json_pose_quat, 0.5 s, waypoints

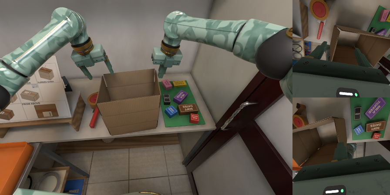R 575 -18 305, 3 16 -99, 24 -96 -15, 0. L 537 243 322, 10 -16 -98, 22 -96 18, 87. Base. Head 5 49. Camera 110 7 672, 66 6 -75, 9 -100 0
{"right": {"position": [0.575, -0.018, 0.305], "rotation": [0.079, -0.990, -0.118, -0.024], "gripper": 0.000}, "left": {"position": [0.537, 0.243, 0.322], "rotation": [0.085, 0.989, 0.115, 0.042], "gripper": 0.087}, "base": [0.000, 0.000, 0.000], "head": [0.087, 0.847]}

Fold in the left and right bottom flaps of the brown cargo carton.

{"right": {"position": [0.567, -0.037, 0.311], "rotation": [0.185, -0.977, -0.102, 0.022]}, "left": {"position": [0.548, 0.229, 0.343], "rotation": [0.196, 0.975, 0.099, 0.020], "gripper": 0.110}}
